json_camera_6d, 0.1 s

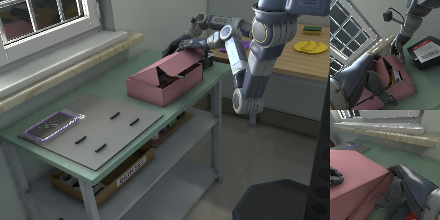R 51 -239 1734, -10 98 -15, -97 -6 25, 96, tips 15 -12 123, 19 112 121, 4 107 125, -13 107 121, -28 102 103. L 129 -231 1601, -27 67 69, 75 60 -29, 96, tips 15 23 117, 21 -118 116, 4 -119 117, -13 -118 116, -28 -111 97. Base. Camera 747, -7 -86 -51
{"right": {"position": [0.051, -0.239, 1.734], "rotation": [-0.240, -0.167, -0.956, -0.965, -0.064, 0.253], "gripper": 0.096, "thumb": [0.015, -0.012, 0.123], "index": [0.019, 0.112, 0.121], "middle": [0.004, 0.107, 0.125], "ring": [-0.013, 0.107, 0.121], "little": [-0.028, 0.102, 0.103]}, "left": {"position": [0.129, -0.231, 1.601], "rotation": [0.607, -0.437, 0.664, 0.746, 0.601, -0.286], "gripper": 0.096, "thumb": [0.015, 0.023, 0.117], "index": [0.021, -0.118, 0.116], "middle": [0.004, -0.119, 0.117], "ring": [-0.013, -0.118, 0.116], "little": [-0.028, -0.111, 0.097]}, "base": [0.000, 0.000, 0.000]}

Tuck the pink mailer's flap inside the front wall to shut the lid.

{"right": {"position": [0.052, -0.237, 1.731], "rotation": [-0.227, -0.166, -0.960, -0.969, -0.063, 0.240], "gripper": 0.091, "thumb": [0.015, -0.011, 0.124], "index": [0.023, 0.099, 0.126], "middle": [0.003, 0.105, 0.125], "ring": [-0.013, 0.106, 0.122], "little": [-0.028, 0.104, 0.102]}, "left": {"position": [0.121, -0.233, 1.605], "rotation": [0.606, -0.442, 0.661, 0.743, 0.610, -0.274], "gripper": 0.096, "thumb": [0.016, 0.020, 0.118], "index": [0.021, -0.116, 0.118], "middle": [0.004, -0.117, 0.118], "ring": [-0.013, -0.115, 0.117], "little": [-0.028, -0.111, 0.097]}, "base": [0.000, 0.000, 0.000]}
